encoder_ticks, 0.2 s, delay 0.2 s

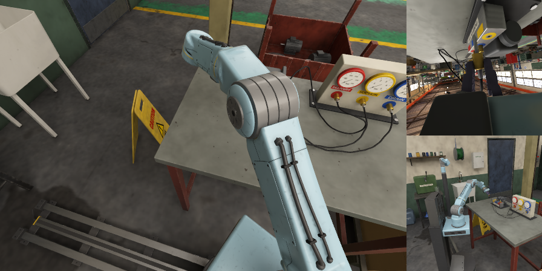R joints -60 52 1 58 -75 100 -99, 491 486 155, 52 -46 -72, 66 75 -1, 16. Torso joints 522. Base. Camera -5 230 617, 43 35 -83, 63 -77 0
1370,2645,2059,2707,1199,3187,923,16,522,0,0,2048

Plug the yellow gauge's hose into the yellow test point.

1379,2700,2017,2661,1144,3143,912,0,522,0,0,2048
